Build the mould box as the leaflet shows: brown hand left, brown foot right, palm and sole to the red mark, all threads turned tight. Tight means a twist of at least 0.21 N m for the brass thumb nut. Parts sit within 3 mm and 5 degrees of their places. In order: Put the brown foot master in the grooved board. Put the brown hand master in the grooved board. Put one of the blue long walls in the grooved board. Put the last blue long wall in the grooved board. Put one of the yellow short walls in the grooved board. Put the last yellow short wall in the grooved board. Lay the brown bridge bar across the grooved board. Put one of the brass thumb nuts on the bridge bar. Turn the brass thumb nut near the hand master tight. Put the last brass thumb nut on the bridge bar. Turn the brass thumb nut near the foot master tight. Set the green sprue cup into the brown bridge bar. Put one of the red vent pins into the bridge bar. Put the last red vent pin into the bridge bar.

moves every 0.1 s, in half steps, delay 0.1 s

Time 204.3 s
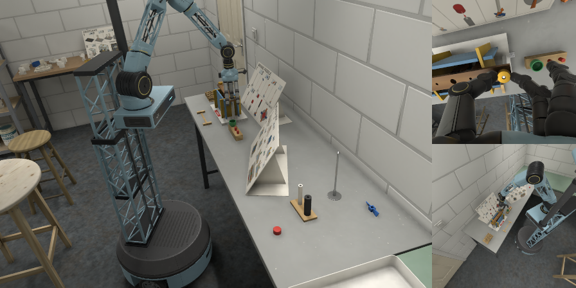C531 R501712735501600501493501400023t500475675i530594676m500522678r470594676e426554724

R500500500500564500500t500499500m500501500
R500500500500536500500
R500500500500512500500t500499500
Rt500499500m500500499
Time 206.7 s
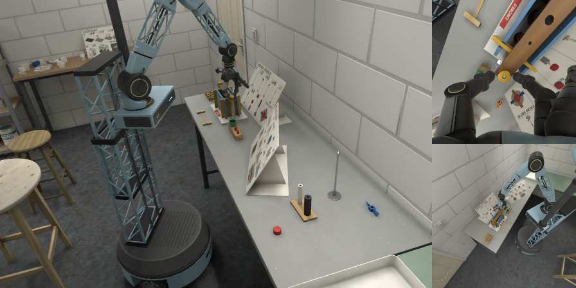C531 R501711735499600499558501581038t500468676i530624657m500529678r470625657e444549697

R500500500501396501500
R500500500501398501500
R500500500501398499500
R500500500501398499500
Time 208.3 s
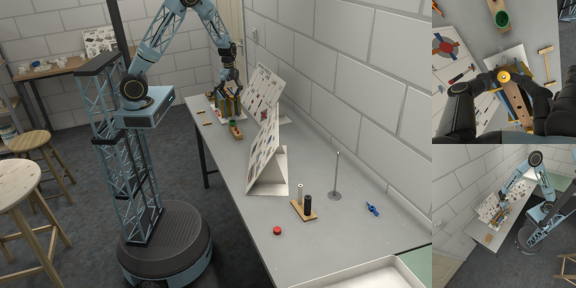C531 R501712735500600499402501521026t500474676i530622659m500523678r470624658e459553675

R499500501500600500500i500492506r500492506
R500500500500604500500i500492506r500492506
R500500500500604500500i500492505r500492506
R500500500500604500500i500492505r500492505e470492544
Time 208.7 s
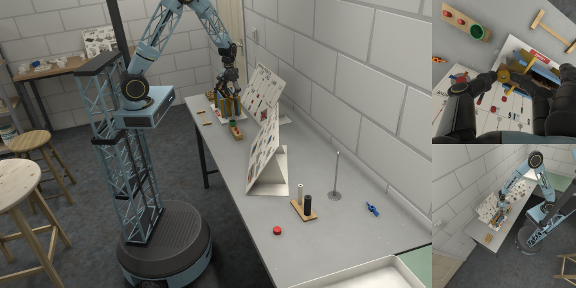C531 R501712735500600499442501582024t500474675i530613666m500522677r470614666e455551683

R499500499500604500500i500492505r500492505
R499500499499604501500i500492505
R499500499499604501500i500492504r500493504
R499500499500604500500i500491504
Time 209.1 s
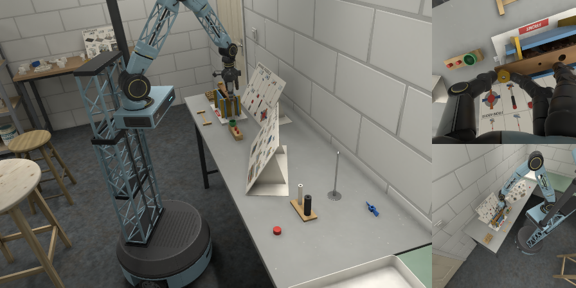C531 R501712735499600499519501598024t500475675i530603672m500522677r470605671e449550691

R499500499500604500500
R499500499499602501500i500496502r500497502
R499500499499602501500
R499500499500604500500
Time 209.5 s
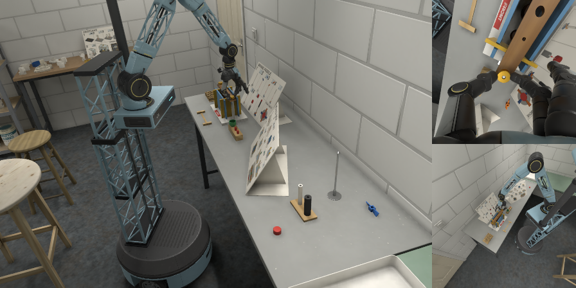C531 R501712735499600500583501555024t500475675i530595675m500522677r470600675e444549699

R499500499500604500500r500500499
R499500499499604501500e468506548
R497500500499604501500
R497500500499604499500r500496501
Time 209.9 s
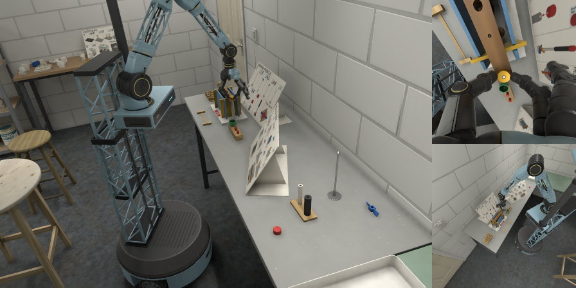C531 R501712735499600501598501479024t500475675i530595676m500522677r470599674e438550707

R499502499500602500500
R497502500500598500500
R499500499499598501500
R499500499499598501500
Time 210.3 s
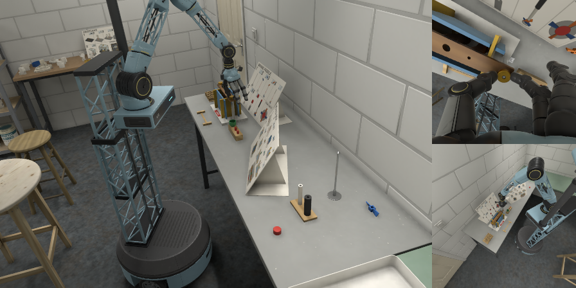C531 R501712735500600502555501416024t500475675i530595676m500522678r470595676e431552716

R500502500500598500500
R500502500500598500500
R499500499500590500500t500505499m500492498e468520548
R500502500499572499500t500499500m500499500
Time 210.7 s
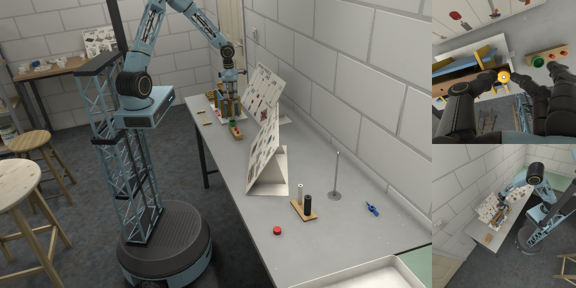C531 R501712735501600501483501401024t500475675i530595676m500522677r470595676e425555725

R500502500499546499500m500501500
R500500500500520500500
R500500500t500499500m500501500
Rt500499500i500502499m500502500r500502499
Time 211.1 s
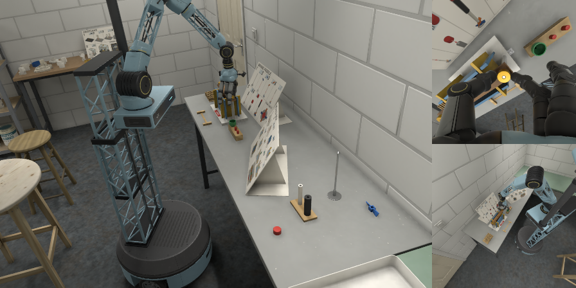C531 R501712735501600501455501411028t500473675i530595676m500524678r470595676e421558731

Rt500495500m500505500
R500500500500496500500t500496500m500505500
R500500500500466500500t500498500m500505500
R499498499500428500500i500504498r500504498
R500496497500406500500t500499500i500516492m500501500r500513493
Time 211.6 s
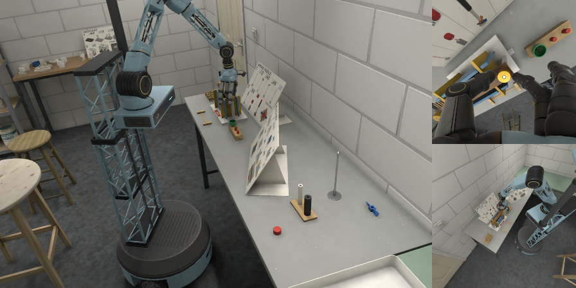C531 R501712736501600501465501406036t500470676i530596675m500529678r470596675e422557730

R501494499500402500500i500520488r500521488
R500496500500402500500i500519488r500519488
R500498500500400500500i500513490r500512491
R499498499500398500500i500508493r500508493
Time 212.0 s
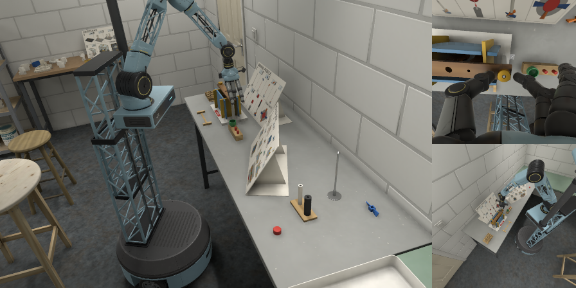C531 R501711735501600501536501407038t500469676i530616664m500530678r470615664e428553720

R499498499501398501500r500506495
R500498500501400501500i500505496r500504497e527492462
R500500500500400500500i500505496
R499500501500398500500
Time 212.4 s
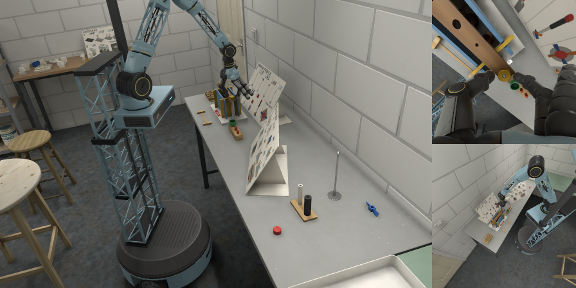C531 R501711735499600501591501460038t500469676i530619662m500530678r470624657e435550711

R499500499500398500500i500503497
R500498497501398501500
R500498500501398501500
R500498500500400500500i500501499
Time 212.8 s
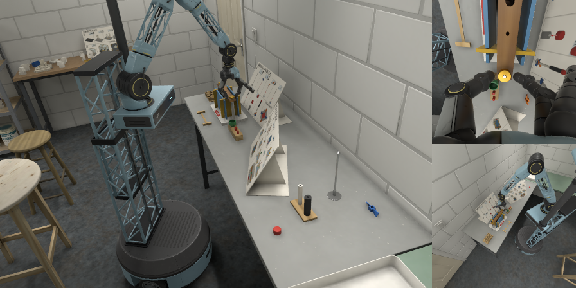C531 R501711735499600500593501537038t500469676i530624658m500530678r470624657e440549703

R500500500500398500500
R500500500500394500500
R501500499501394501500e524502465
R500500497501394501500
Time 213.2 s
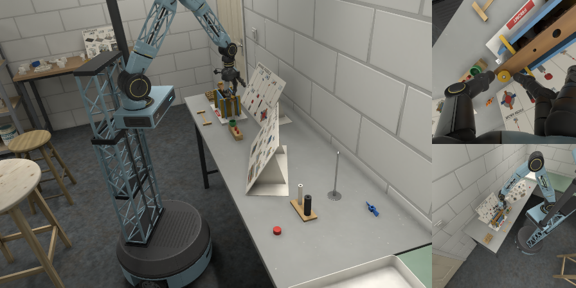C531 R501711735499600499539501592038t500469676i530624657m500530678r470624657e446549694

R500500500501396499500
R500498500501398499500
R500498500500398500500
R499500499500398500500
